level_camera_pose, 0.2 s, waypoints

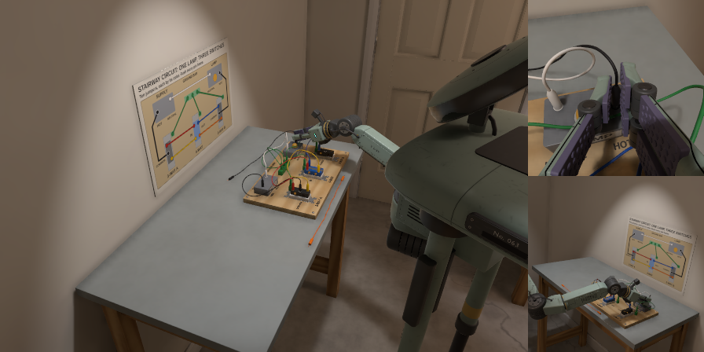R 114 744 1456, -70 44 56, 62 -1 78, 8. Base. Camera 823, -1 54 84, 100 2 0
R529686614430544556562499578008 B500500500

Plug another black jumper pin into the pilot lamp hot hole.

R529689614430546555562500578006
